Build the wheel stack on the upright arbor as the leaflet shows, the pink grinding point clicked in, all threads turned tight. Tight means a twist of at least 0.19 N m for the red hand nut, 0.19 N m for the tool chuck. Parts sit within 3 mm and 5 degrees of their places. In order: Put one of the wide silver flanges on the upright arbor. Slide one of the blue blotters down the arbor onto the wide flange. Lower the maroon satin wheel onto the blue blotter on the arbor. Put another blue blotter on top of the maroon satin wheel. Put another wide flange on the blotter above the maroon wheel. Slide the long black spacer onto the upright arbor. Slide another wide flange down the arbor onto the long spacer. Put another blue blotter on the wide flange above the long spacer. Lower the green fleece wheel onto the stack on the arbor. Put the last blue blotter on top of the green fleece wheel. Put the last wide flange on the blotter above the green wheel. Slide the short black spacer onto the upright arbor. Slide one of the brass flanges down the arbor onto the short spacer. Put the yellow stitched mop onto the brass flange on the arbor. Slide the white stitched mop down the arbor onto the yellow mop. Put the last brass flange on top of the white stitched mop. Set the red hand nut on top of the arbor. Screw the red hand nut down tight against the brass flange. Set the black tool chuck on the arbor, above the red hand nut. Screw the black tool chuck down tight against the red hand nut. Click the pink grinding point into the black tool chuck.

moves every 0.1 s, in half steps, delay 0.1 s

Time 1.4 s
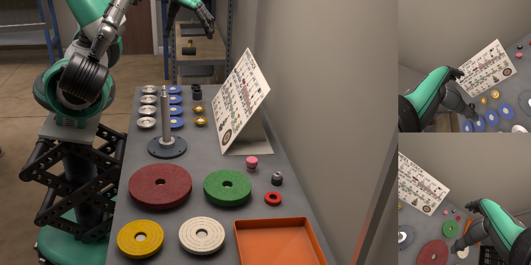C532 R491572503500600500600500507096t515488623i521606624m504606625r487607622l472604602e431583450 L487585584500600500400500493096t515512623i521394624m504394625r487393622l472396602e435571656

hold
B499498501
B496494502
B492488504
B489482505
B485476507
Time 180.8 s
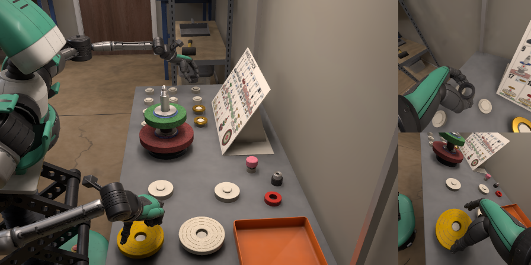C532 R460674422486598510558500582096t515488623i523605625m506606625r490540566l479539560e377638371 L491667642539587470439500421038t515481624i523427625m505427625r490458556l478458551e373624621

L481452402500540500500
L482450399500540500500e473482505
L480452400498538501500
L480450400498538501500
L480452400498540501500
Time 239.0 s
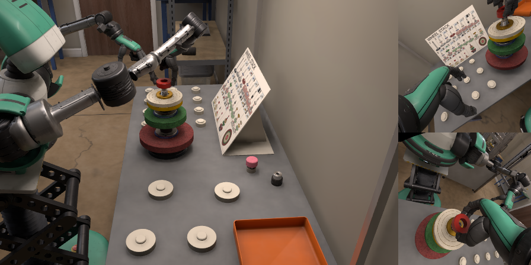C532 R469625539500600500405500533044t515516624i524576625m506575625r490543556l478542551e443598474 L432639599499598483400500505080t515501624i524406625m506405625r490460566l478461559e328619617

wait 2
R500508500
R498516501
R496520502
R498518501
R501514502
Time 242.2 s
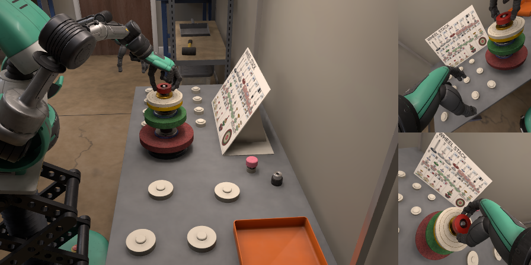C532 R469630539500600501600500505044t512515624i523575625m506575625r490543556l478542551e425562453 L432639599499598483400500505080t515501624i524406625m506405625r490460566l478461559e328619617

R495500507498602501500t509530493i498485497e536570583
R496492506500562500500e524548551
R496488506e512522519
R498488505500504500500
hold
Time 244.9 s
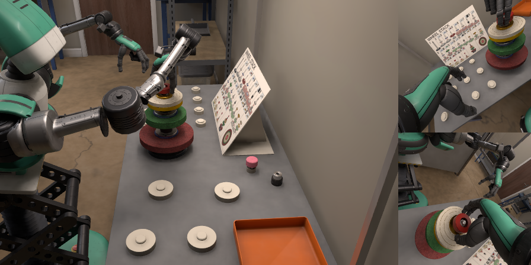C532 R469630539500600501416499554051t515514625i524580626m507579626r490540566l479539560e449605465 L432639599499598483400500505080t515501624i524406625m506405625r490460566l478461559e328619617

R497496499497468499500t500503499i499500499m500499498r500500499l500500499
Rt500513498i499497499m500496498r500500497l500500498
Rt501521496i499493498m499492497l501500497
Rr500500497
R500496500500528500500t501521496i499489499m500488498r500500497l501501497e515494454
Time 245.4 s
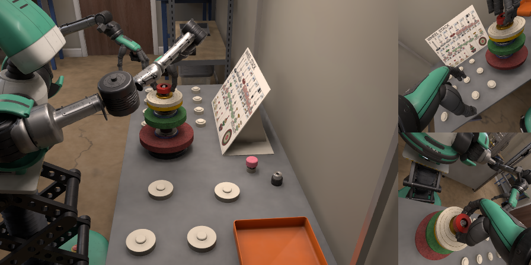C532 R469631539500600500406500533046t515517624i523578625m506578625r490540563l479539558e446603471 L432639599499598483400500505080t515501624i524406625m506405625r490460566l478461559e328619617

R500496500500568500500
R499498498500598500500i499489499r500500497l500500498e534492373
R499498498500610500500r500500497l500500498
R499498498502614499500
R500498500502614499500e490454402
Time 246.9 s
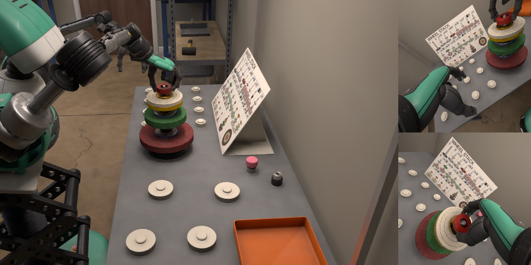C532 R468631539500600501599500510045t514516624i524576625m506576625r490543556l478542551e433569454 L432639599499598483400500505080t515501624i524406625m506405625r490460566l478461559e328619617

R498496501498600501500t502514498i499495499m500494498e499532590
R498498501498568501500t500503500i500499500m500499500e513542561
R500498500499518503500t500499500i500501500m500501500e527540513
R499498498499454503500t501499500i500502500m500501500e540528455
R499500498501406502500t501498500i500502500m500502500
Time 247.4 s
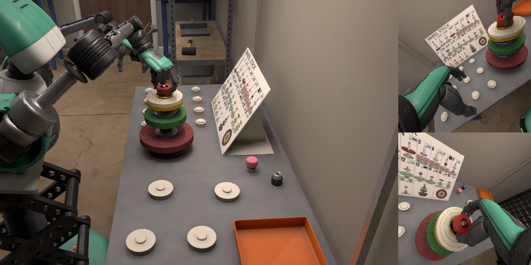C532 R469631539501600500589500454048t513515624i524577626m506577626r490543556l478542551e435576466 L432639599499598483400500505080t515501624i524406625m506405625r490460566l478461559e328619617

R499500498500388500500t500498500i500503500m500502500
R499502498500384500500t500494500i500506500m500506500r500499502l500499502e533528398
R500502500501382502500t500495500r500499504l500499503
R500500500501382502500t500497500r500497505l501498506e530554417
R499500498501386502500r500499506l500500504
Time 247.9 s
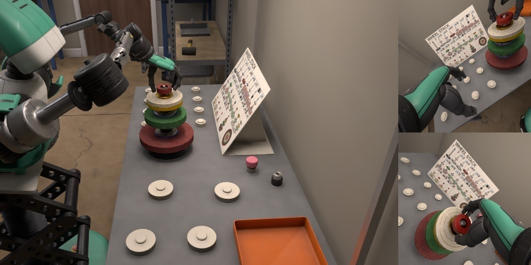C532 R468631539500600499589500545059t514509624i524583625m506583626r490542558l478541552e444583442 L432639599499598482400500505080t515501624i524406625m506405625r490460566l478461559e328619617

R499500498503388501500t501501500r500500504l500500502
R500500500503388501500r500500504l500500502
R500500500501388502500r500500502e523568513
R501500502501386502500r500500502
R499500503501384502500r500500501l501500501
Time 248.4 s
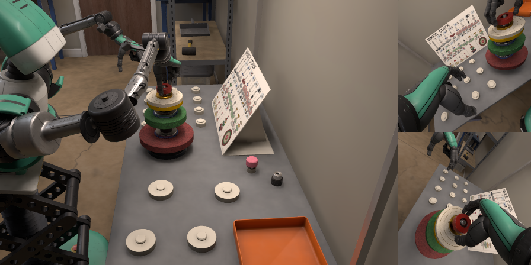C532 R468631539501600499510501600060t515509624i524584625m506584626r490540565l478540557e451600435 L432639599499598483400500505080t515501624i524406625m506405625r490460566l478461559e328619617

R498502501502382504500l501500501e504524595 L500500500
R498500501502384504500t500503500i500497500m500496500l501499502
R498498501501390502500t500509500i500491500m500491500
R496502502499398503500t500512500i500488500m500488500e458480629
R496500500498430501500t500501500i499500500m500499500
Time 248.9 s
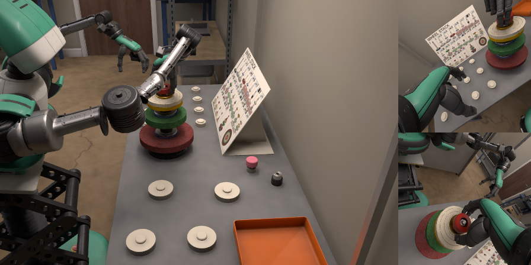C532 R469631539501600501420500560053t515512624i524581626m506580626r490540566l479539560e451606459 L432639599499598483400500505080t515501624i524406625m506405625r490460566l478461559e328619617

R499498498500470500500t500505499i499499499m500499498r500500499l500501499
Rt500514498i499496499m500496498r500500497l500500497
R499498498t500520497i499492499m500492498
R498498501499502498500i499492499m500491498r500500497l501500497
R498498501499532498500t501521495i499487498m500487497r500500497l501501497e517492451
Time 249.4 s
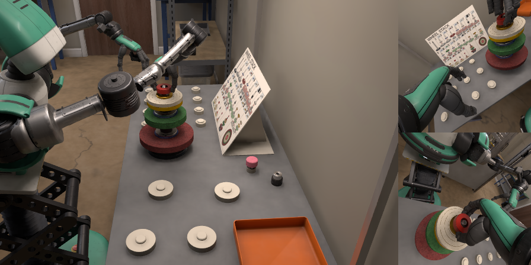C532 R469631539500600501406499533046t515517624i523578625m506578625r490540563l479539557e446603471 L432639599499598483400500505080t515501624i524406625m506405625r490460566l478461559e328619617

R498498501500572500500
R499498498500600500500r500500497l500500498e531492372
R499498498501610502500r500500497l500500498
R500498500501614502500e501472385
R500498500502616499500
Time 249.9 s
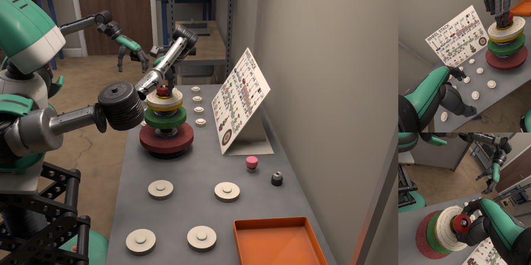C532 R468631539500600499451501587045t515517624i524577625m507577625r490540559l479540553e451600443 L432639599499598482400500505080t515501624i524406625m506405625r490460566l478461559e328619617

R500498500502614499500t502522496i499489499r500501498l500501498e472430429
R500496500502610499500
R500496500500608500500
R500496500500608500500m499489498r499501499l500501499e447406516
R500496500500610500500
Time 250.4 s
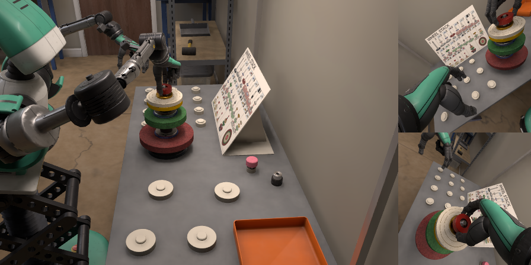C532 R468631539500600499538501593045t515517624i524576626m507577625r491541557l479541551e444584433 L432639599499598482400500505080t515501624i524406625m506405625r490460566l478461559e328619617

R500496500500612500500
R500496500500612500500t502523495r500502499e469464579
R500496500500614500500
R500496500500614500500e488504599
R498496501497614499500e498526602
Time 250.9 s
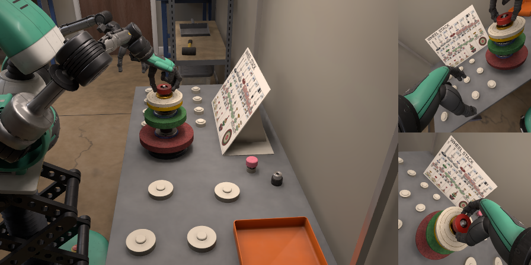C532 R469631539500600501600500508045t515516624i524576626m506576625r490543555l478542550e433570454 L432639599499598483400500505080t515501624i524406625m506405625r490460566l478461559e329619617

R498496501498598501500t501513498i499494499m500494499e512546584
R500498500498564501500t500501500i500499500m500499500e515546555
R499500498501512502500t501499500i500501500m500501500e524536508
R499500498501448502500t501499500i500502500m500502500
R499500498499402503500t501499500i500502500m500502500e541518409
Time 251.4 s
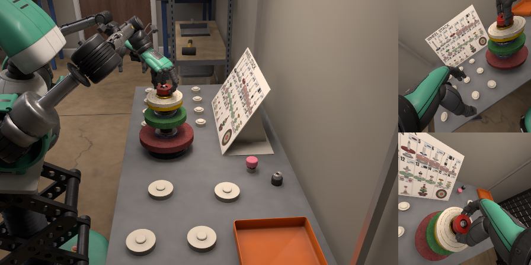C532 R469631539501600500589499455048t514514625i524577626m506577626r490543555l478542550e436578465 L432639599499598483400500505080t515501624i524406625m506405625r490460566l478461559e329619617

R499500498498386501500t500498500i500503500m500502500
R499502498501384502500t499494500i500507500m500506500r500499502l500500502
R500502500501382502500t500495500i500506500r500498506l500499503e531546403
R500500500501384502500t500497500r500498504l501498506
R499500498501386502500r500499506l500499503
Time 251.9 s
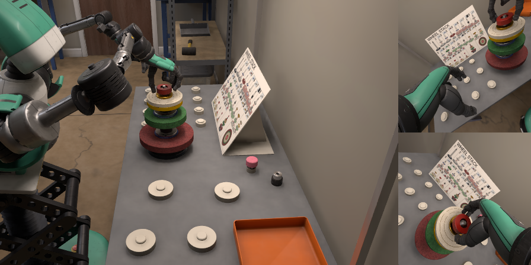C532 R469631539500600499583500556060t515509625i524584626m506584626r490541559l478541553e447588438 L432639599499598482400500505080t515501624i524406625m506405625r490460566l478461559e328619617

R499502498503388501500t500501500r500499505l501498503e524566463
R500500500503388501500l501499503
R500500500502386504500
R500502500502384504500r500500502l500500502
R501500502502384504500r500500501
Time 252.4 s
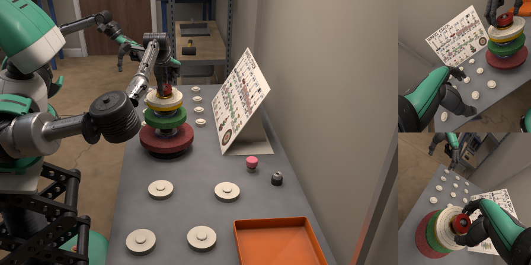C532 R468631539501600499508501600060t515509625i524585626m506584626r490540565l479539558e451602435 L432639599499598483400500505080t515501624i524406625m506405625r490460566l478461559e328619617

R498500501501384502500l500500501e500516592
R496500502501384502500t500503500i500497500m500496500
R498498501501390502500t500509500i500491500m500490500
R496500502501400502500t500511500i500489500m500488500e462476627
R496500502501434502500t500510500i500493500m500498500
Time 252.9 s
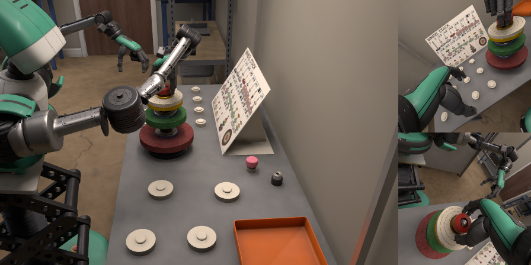C532 R469631539500600500414500551050t515514625i524579626m506579626r490540566l479539559e448605466 L432639599499598483400500505080t515501624i524406625m506405625r490460566l478461559e328619617

R499498498t500502499i500500499m501498498
Rt500511498i499497499m500495498r500500497l500501498
R499498498t500519496i499492498m500490497l501500497
R498498501497504499500i499491499r500500497l501500497
R498498501497536499500t501521496i499488499m500486497r500500497l501501498e517492451
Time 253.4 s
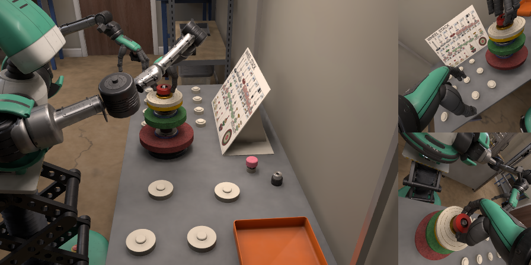C532 R469631539500600500406500533045t515517624i524578625m506577625r490540563l479539557e446604471 L432639599499598483400500505080t515501624i524406625m506405625r490460566l478461559e328619617

R499498498500576500500r500500497l500500498
R501498497502600499500m500488497r500500497l500500498e531492367
R501498497502610499500t501522495r500500497l500500498
R500498500500614500500e501470387
R500498500503616501500r500501498l500501498
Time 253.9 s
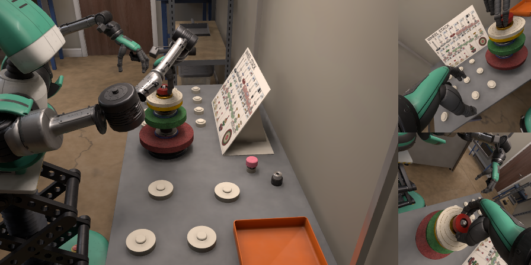C532 R468631539501600499444501583045t515517624i524577626m506576625r490540560l479539554e452602448 L432639599499598482400500505080t515501624i524406625m506405625r490460566l478461559e328619617

R500498500502614499500e475436430
R500498500502610499500
R500496500500608500500t503522496r499501498l500501499e456408489
R500496500500608500500
R498496501500608500500
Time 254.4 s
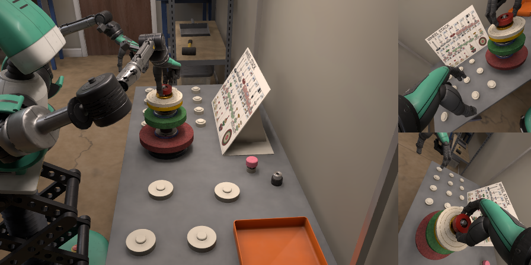C532 R468631539500600500540500592045t515516624i524576626m506576625r490541557l479541552e445585433 L432639599499598482400500505080t515501624i524406625m506405625r490460566l478461559e328619617

R498496501500612500500r500502499l500501499e449426567
R498496501499614498500
R498496501499614498500e472478595
R498496501498614501500
R501496502498614501500e495526604
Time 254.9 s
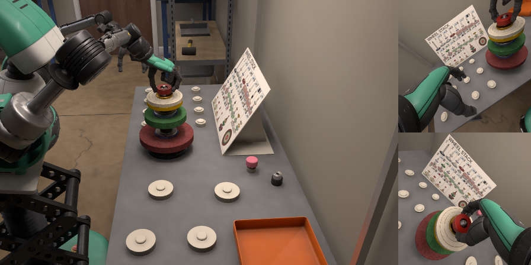C532 R468632539500600501600500506045t515516624i524576626m506576625r490543556l478542551e433570455 L432639599499598483400500505080t515501624i524406625m506405625r490460566l478461559e328619617

R498496501498594501500t501512498i499495499m500494499e508542586
R498498501498560501500t500501500i500501500m500501500e516544553
R498500501498506501500t501499500i500501500m500501500e522532504
R497500499498442501500t501499500i500502500m500502500e535522446
R499500498501400502500t501499500i500502500m500502500
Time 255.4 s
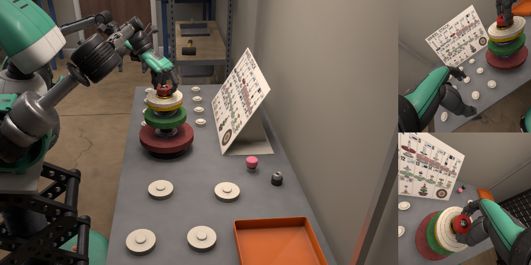C532 R469632539501600500590499456048t514514625i524577626m506578626r490543556l478542551e436578465 L432639599499598483400500505080t515501624i524406625m506405625r490460566l478461559e328619617

R501500497501386502500t500498500i500503500m500502500
R499500498501384502500t500494500i500507500m500506500r500498504l500498503
R497500499500384500500t500494500i500506500l500499503e529544404
R500500500500384500500t500497500i500503500r500498507l501498506
R500500500501386502500l501499503
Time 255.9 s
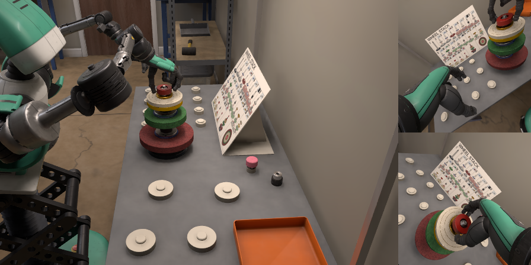C532 R468632539500600499587500549060t515509625i524584626m506583626r490541559l478541553e445585441 L432639599499598482400500505080t515501624i524406625m506405625r490460566l478461559e328619617

R502500499501388502500t500501500e525570465
R502500499501388502500r500500502l500500502
R500500500501388502500r500500502
R498502501502386504500r500500502
R498500501502384504500r500500502l500500502e510544571
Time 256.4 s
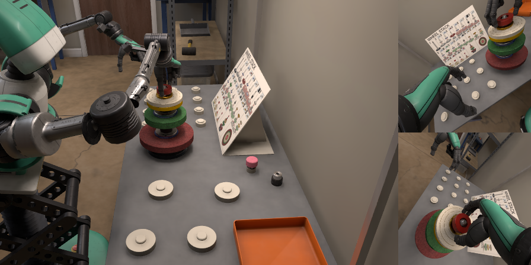C532 R469631539501600499505501600061t515509625i524584626m506584626r490541564l478540557e452602436 L432639599499598483400500505080t515501624i524406625m506405625r490460566l478461559e328619617

R500500500502382504500e499514595
R498498501501384502500t500504500i500497500m500495500l501499501
R496498502501390502500t500510500i500491500m500489500
R496500502499402503500t500511500i500489500m500488500e456476624
R496500500498438501500t500506500i500497500m500499500
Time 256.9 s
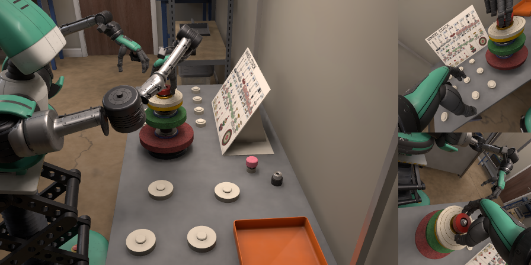C532 R469632540500600501413499549049t515515625i524579626m506578626r490540566l479539559e448605467 L432639599499598483400500505080t515501624i524406625m506405625r490460566l478461559e329619617

Rt500503499i499500499m500498498r500500499
Rt500512498i499496499m500495498r500500497l500501498
Rt501520496i499491498m500490497l501500497
R500498500500508500500r500500497l501500497
R500498500500542500500t501521496i499488498m500487497r500500497l501500498e523498439
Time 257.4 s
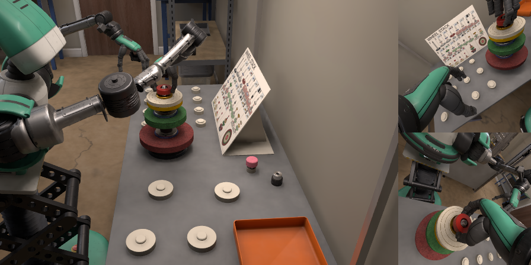C532 R469632539500600500406500533045t515517624i524577625m506577625r490540564l479539557e446604470 L432639599499598483400500505080t515501624i524406625m506405625r490460566l478461559e328619617

R499498498500582500500r500500497l500500498
R501498497500606500500r500500497l500500498e528488371
R501498497500612500500r500500497l500500498
R500498500500614500500
R500498500503614501500r500501497l500501498e486448411
